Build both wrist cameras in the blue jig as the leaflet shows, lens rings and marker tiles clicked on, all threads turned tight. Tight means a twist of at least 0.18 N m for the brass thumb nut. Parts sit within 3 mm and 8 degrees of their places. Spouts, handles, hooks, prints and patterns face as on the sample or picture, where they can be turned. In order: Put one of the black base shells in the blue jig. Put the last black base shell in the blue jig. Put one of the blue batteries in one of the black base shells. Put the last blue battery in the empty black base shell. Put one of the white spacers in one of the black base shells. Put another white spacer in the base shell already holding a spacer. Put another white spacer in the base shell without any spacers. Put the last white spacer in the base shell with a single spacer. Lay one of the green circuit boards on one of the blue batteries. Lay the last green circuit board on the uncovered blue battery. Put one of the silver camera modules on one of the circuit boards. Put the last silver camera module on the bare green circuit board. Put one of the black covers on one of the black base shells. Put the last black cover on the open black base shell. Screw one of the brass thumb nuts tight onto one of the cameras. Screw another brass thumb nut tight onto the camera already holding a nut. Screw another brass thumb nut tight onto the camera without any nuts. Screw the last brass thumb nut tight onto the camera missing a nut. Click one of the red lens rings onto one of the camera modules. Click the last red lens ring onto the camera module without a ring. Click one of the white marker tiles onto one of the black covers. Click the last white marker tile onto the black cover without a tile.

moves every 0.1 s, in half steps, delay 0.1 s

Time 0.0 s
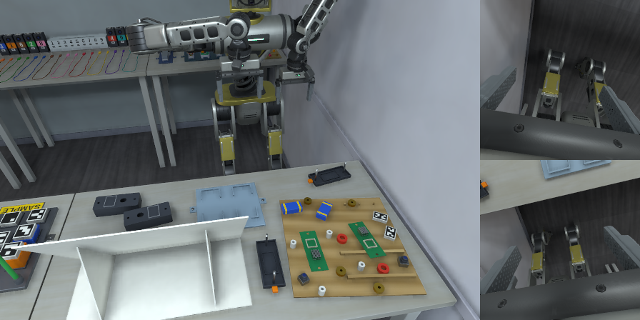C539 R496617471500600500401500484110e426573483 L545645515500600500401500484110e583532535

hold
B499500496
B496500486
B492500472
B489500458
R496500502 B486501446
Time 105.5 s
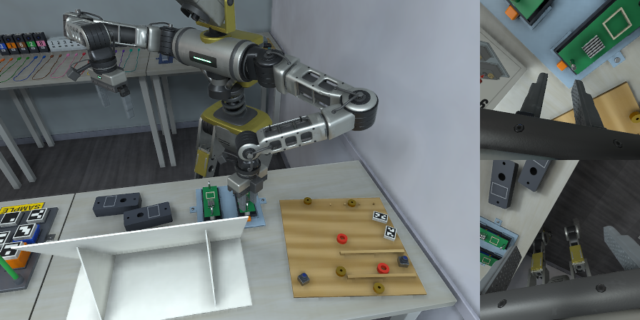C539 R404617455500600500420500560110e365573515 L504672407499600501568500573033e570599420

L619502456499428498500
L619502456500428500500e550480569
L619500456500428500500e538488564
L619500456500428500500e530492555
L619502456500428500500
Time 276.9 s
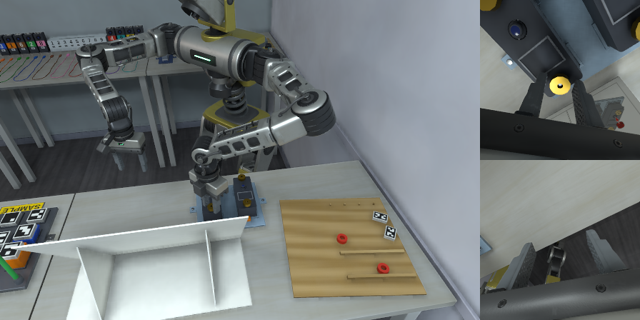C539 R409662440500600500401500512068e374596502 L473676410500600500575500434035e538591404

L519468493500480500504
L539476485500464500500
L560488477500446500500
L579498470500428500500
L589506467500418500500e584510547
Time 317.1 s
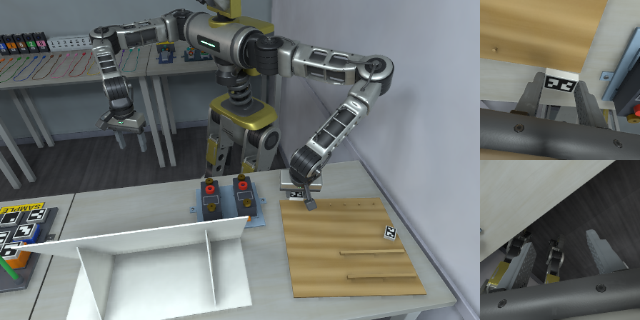C539 R406655457500600500403500525068e379588523 L534672419503592539400500506040e582586438

L381484517501480502500
L387488516501482502500
L405494512501484502500
L428502509503488501500
L461510506
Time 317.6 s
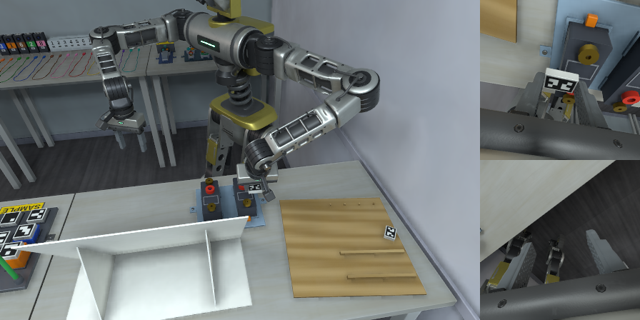C539 R406655457500600500403500525068e379588523 L504668423496592540401500489040e569588423

L485514501500496500500
L497510499
L500504500
hold
hold
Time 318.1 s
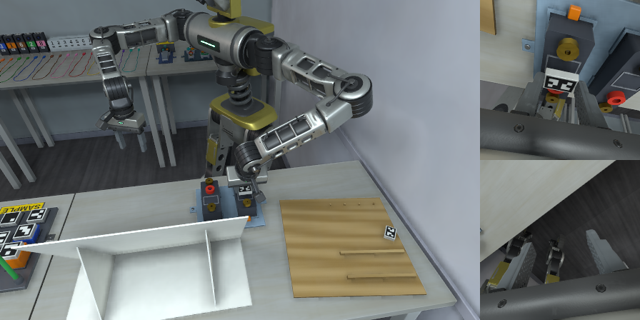C539 R406655457500600500403500525068e379588523 L499670424494591540401500485040e564589419

L500506500500502500500
L502512499
L501516497
L499514498
L500512500
L500510500
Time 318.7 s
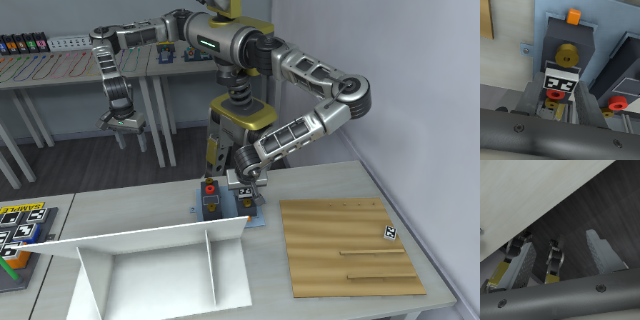C539 R406655457500600500403500525068e379588523 L499673424495591541401500486040e563590418

L500510500
L500510500
L501512502
L499516503
L500522504
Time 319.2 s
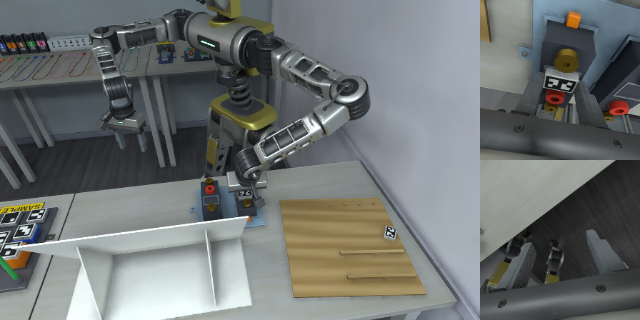C539 R406655457500600500403500525068e379588523 L499675424495591541401500486040e562590418

L500530504
L501534506
L499540507
hold
hold
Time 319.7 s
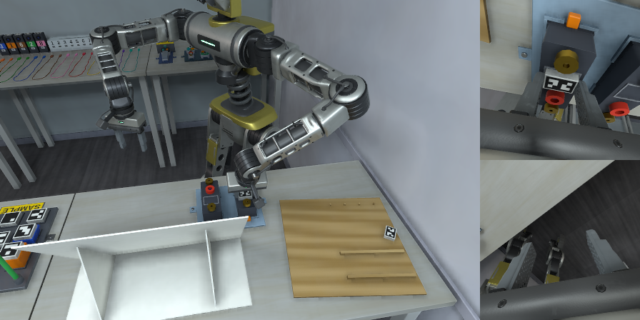C539 R407655458500600500403500525068e379588523 L499676424495591541401501486041e562590417

L498502496500500500500
hold
R499498498
hold
hold
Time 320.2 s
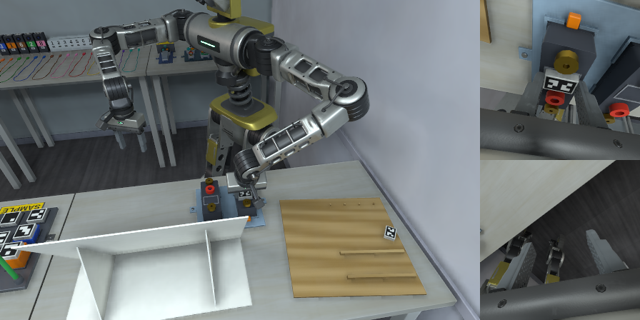C539 R406655458500600500403500525068e379588523 L499676423496591541401501486041e562590417

L497508499
L498512501499500503500
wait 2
L497508499
L499502498
L499498498
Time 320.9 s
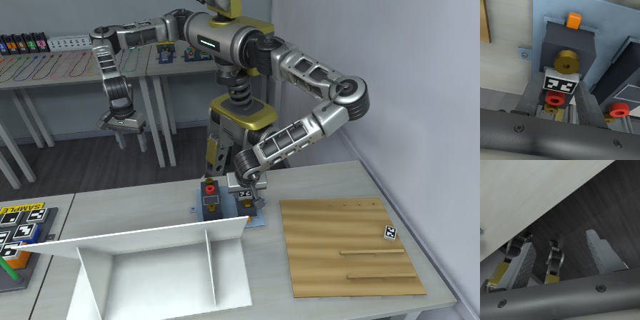C539 R406655458500600500403500525068e379588523 L499676423495591541401501486040e562590417

L499496498
hold
hold
L497492499
L497490499
R500502500
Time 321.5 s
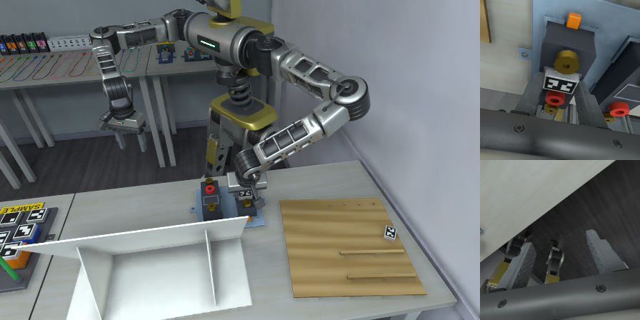C539 R406655457500600500403500525068e379588523 L499675423495591541401501486040e562590418

hold
hold
hold
L499502498
L499506498
L499508498
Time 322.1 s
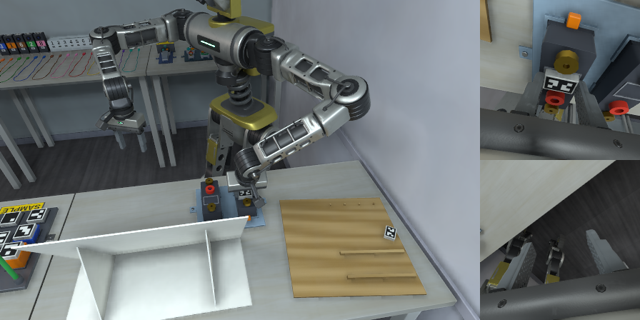C539 R406655457500600500403500525068e379588523 L499675423495591541401501486040e562590418

L497506499
L499504498
L499504498499500503510
L499504498499500503509
hold
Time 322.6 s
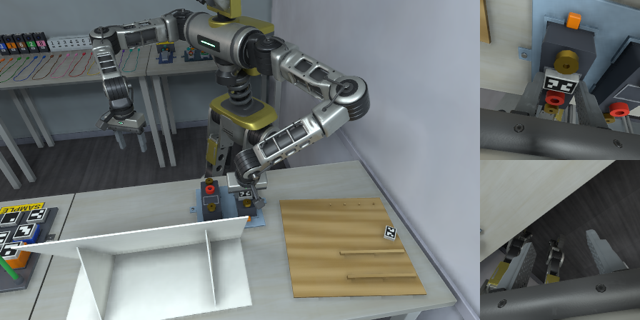C539 R406655457500600500403500525068e379588523 L498676423494591540401500486051e562590418

hold
hold
hold
L500498500
L500488500
L502474499499498498503
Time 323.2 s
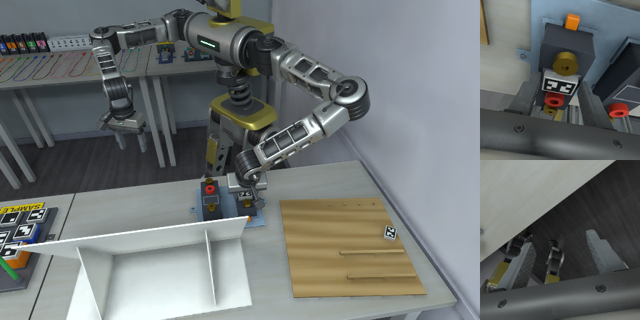C539 R406655457500600500403500525068e379588523 L498676423494591540401500486049e562590418

L516468496498496496500
L538468490496492496500
L569482481495484494500
L597496474491476491500
L614506470489472487500
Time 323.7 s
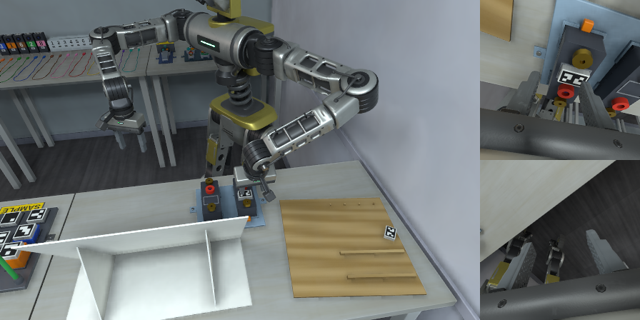C539 R406655457500600500403500525068e379588523 L507669421494593537402502479052e571588424

L624510467488470486500e559486573
L625514464487468488500
L625514464486468489500
L626514466487470488500
L626512466488470490500e523492551
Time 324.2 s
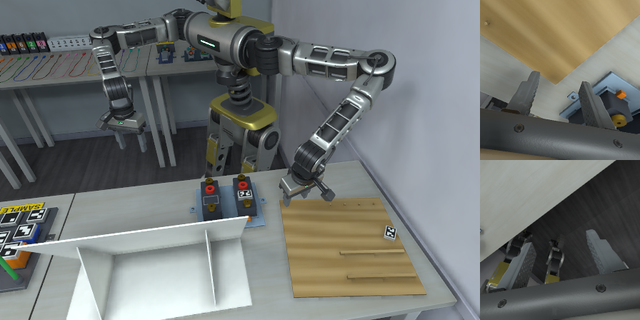C539 R406655457500600500403500525068e379588523 L539672412495597525413508452052e585583444

L625512464487468491500e519496547
L625512464485468492500e515500539
L625512464485468492500e512502532
L625514464486468494500e507508519
L623514465487468496500e504518509
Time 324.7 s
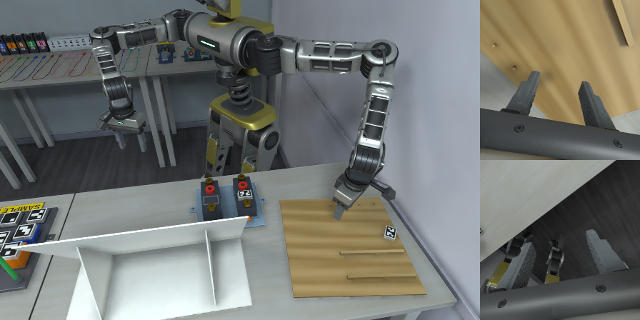C539 R406655457500600500403500525068e379588523 L573675403497599512431507428052e590582455

L617514466487470496500e503524501
L600516472488474495500
L576518478491480496500
L545520487495488498500
L519518493
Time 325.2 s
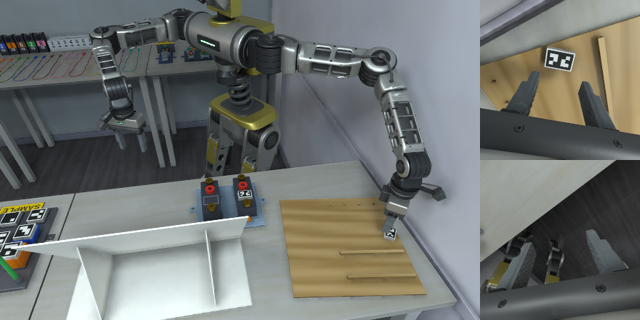C539 R406655457500600500403500525068e379588523 L602680395500600501452501412052e590588455

L505510497
L502504499
hold
hold
L497508499
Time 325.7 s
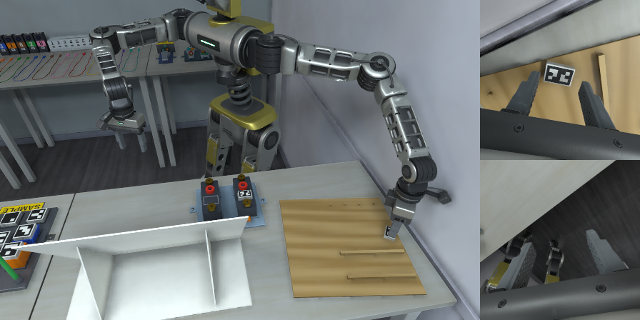C539 R406655457500600500403500525068e379588523 L605682394500600500454500411052e589590454

L498516501
L500524500
L500530500
L500526500
L500518500
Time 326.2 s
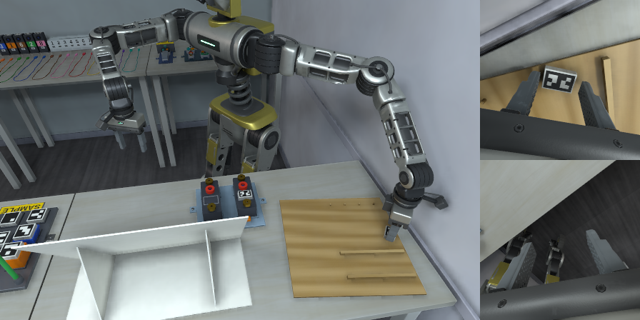C539 R406655457500600500403500525068e379588523 L605688394500600500454500411052e589593452

hold
L500502500500500500476
hold
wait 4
L500498500
L500490500
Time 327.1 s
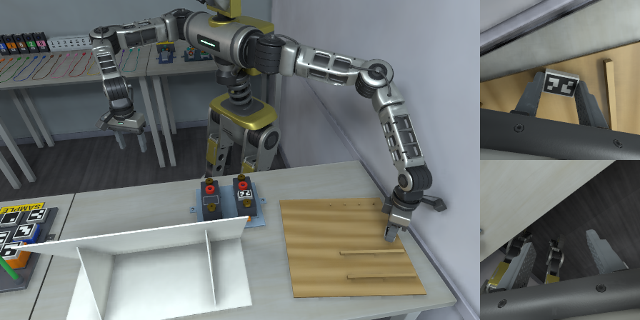C539 R406655457500600500403500525068e379588523 L605689394500600500454500411041e588594452

L496480502
L479466506500504500500
L453458510500510500500
L420462515500516500500
L394474520500520500500
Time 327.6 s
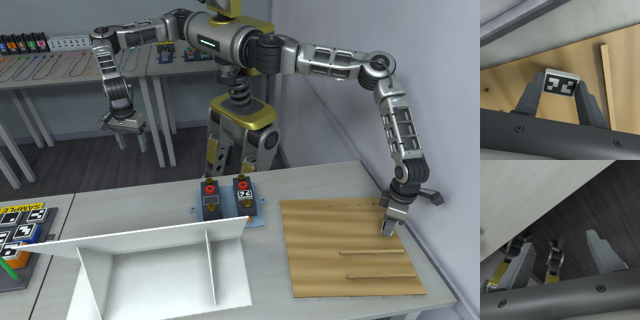C539 R406655457500600500403500525068e379588523 L600683395500600500451500413041e590588455

L381482521500524500500e503476510
L376484524501526502500
L376486524501526502500
L376486524501526502500
L375486522501524502500e491498473
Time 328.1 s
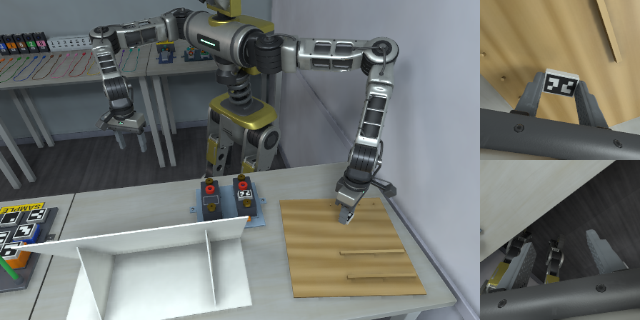C539 R406655457500600500403500525068e379588523 L569677401500600500433500426041e590581456

L376486524500524500500e486510462
L376486524500526500500
L376486524501526502500
L377486523501526502500
L377486523500526500500
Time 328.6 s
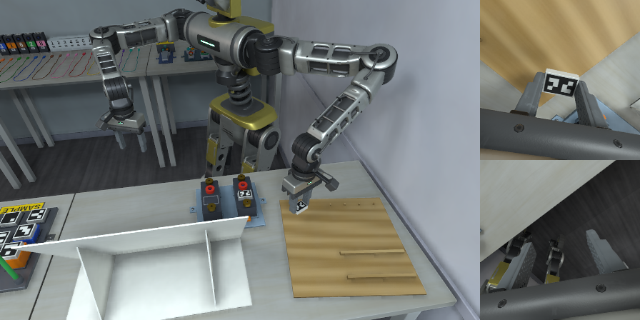C539 R406655457500600500403500525068e379588523 L535673407500600500417500444041e585582445

L377486523500524500500
L377486523500524500500
L377486523501526502500
L376486524501526502500
L377488523500524500500
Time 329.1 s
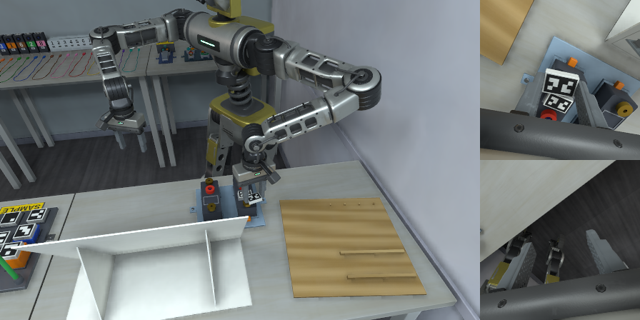C539 R406655457500600500403500525068e379588523 L502669414500600500406500465041e568588423

L384492522500524500500e390514437
L402502518500520500500e398508453
L424512513500516500500
L458522510501510502500
L484522504
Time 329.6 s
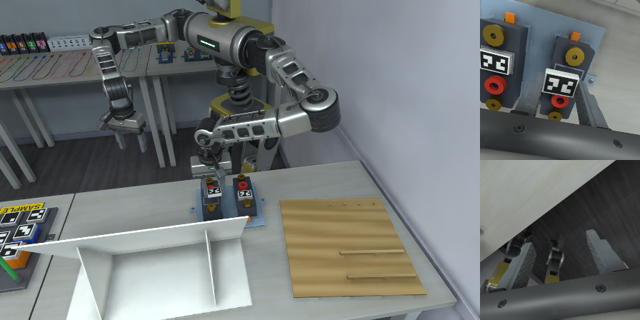C539 R406655457500600500403500525068e379588523 L474669419501600500401501484041e541592407

L498514501
hold
hold
hold
L500504500502500499500
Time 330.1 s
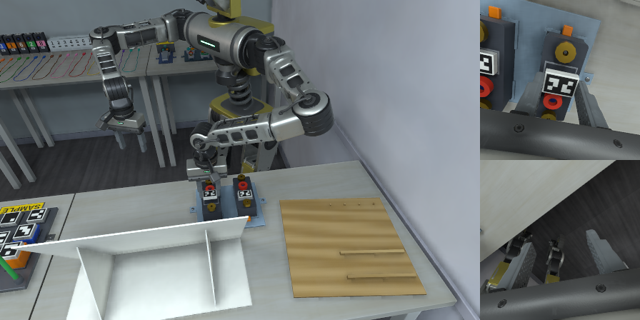C539 R406655457500600500403500525068e379588523 L472672419500600500401500486041e539593407

L501510502504500500500
L501514502
L500516500
L500514500
L500512500
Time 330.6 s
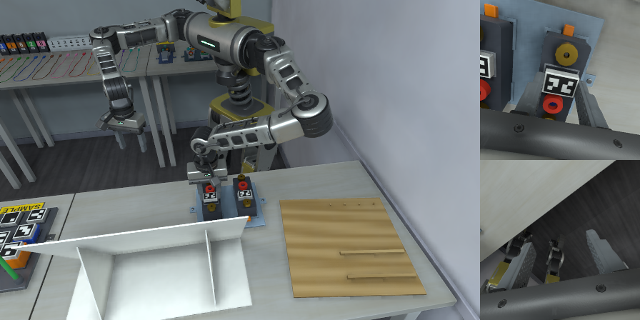C539 R406655457500600500403500525068e379588523 L472675420500600502401500486041e538594407

L500510500
L500510500
L500512500
L500516500
L500524500
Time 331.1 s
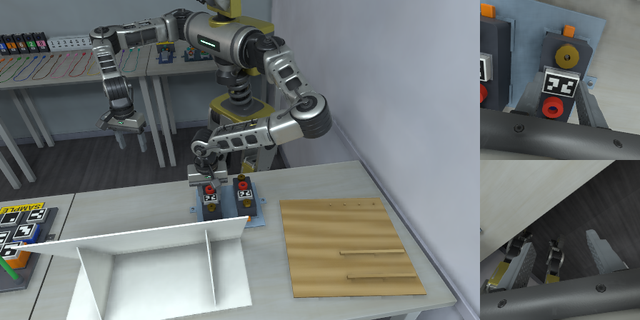C539 R406655458500600500403500525068e379588523 L472677420500600502401500486041e538595407

L500530500
L500536500
L500542500
L500544500
L498504496500500500500
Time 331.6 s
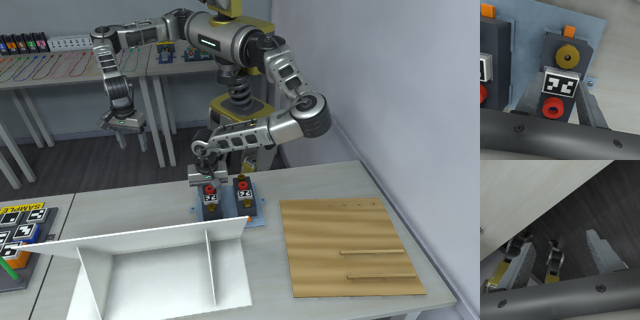C539 R407655458500600500403500525068e379588523 L472677420500600501401500485041e538596407

hold
hold
hold
hold
R499502498
L499500498
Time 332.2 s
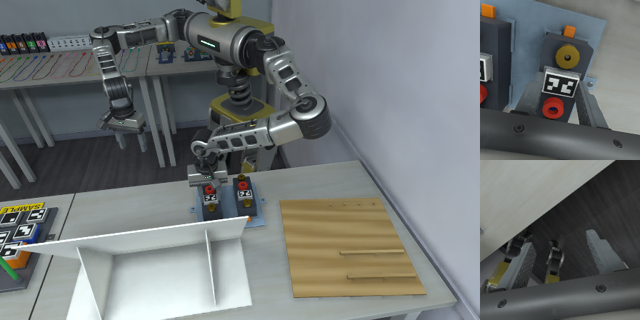C539 R406655457500600500403500525068e379588523 L472677420500600501401500485041e538596407

hold
hold
L500504500502502499500
L501508502
L501508502503502501500
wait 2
L501502502
L501496502
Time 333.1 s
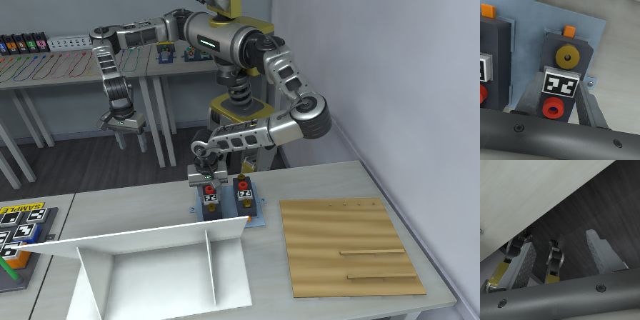C539 R406655457500600500403500525068e379588523 L472677420500600501401500485041e538596407

L501492502
L500488500
hold
L500494500
hold
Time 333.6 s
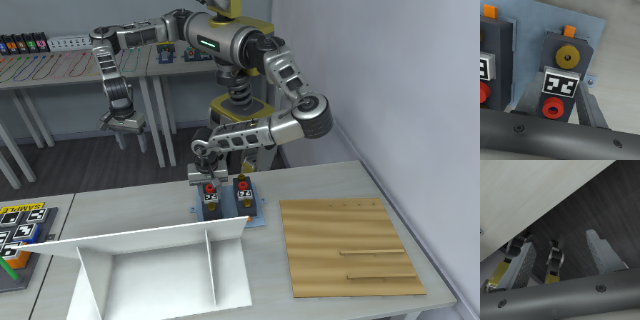C539 R406655457500600500403500525068e379588523 L472676420500600502401500486041e539595407

hold
L498504501
L498508501
L500506500
L500500500500500500510
L500500500500500500509
hold
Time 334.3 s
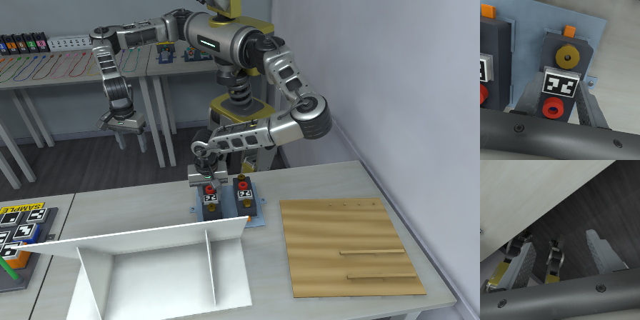C539 R406655457500600500403500525068e379588523 L472677420500600502401500486051e538596407

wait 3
L501500502
L501490502
L502474499
L503448496
L510426493500500500520
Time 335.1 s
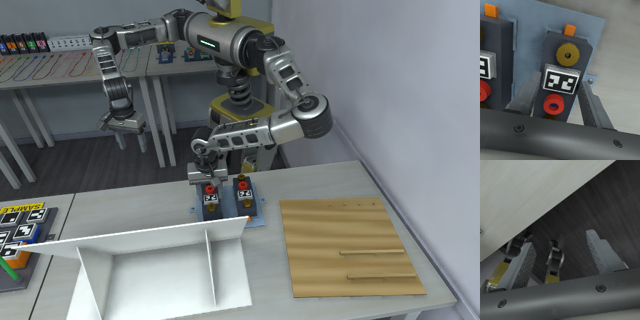C539 R406655457500600500403500525068e379588523 L472674420500600502401500486050e539595407

L530414480
L553416467
L575434453
L589454445497500499500
L585474446
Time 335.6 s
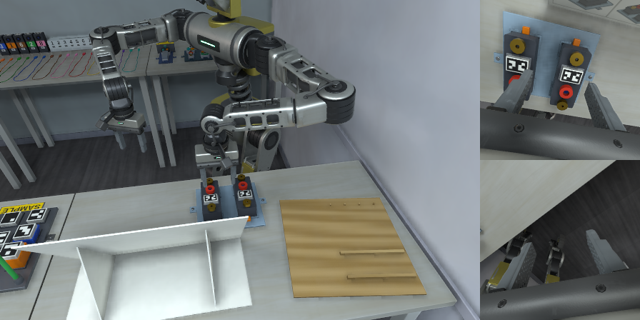C539 R406655457500600500403500525068e379588523 L483654413500600502401500486070e554588413

L571490453
L548504467
L527512482
L512510492
hold
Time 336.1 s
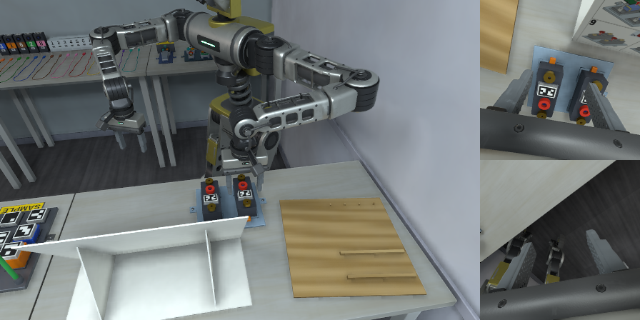C539 R406655457500600500403500525068e379588523 L499651402500600501401500486070e568587422

L500500500
hold
hold
hold
hold
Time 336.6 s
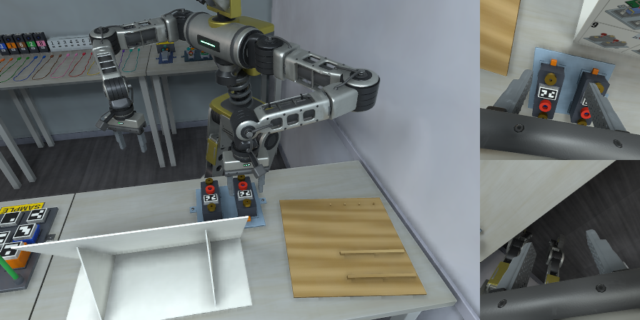C539 R406655457500600500403500525068e379588523 L499652402500600501401500486070e568587422

hold
hold
hold
hold
hold
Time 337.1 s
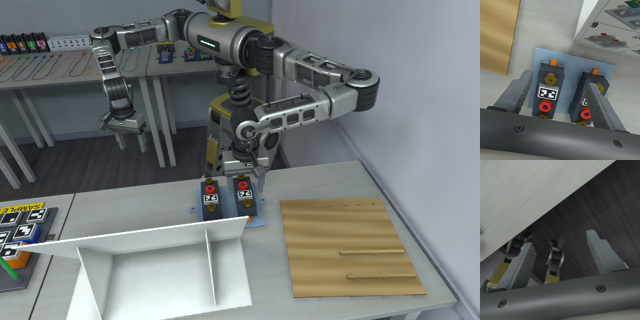C539 R406655457500600500403500525068e379588523 L499652402500600501401500486070e568587422

done
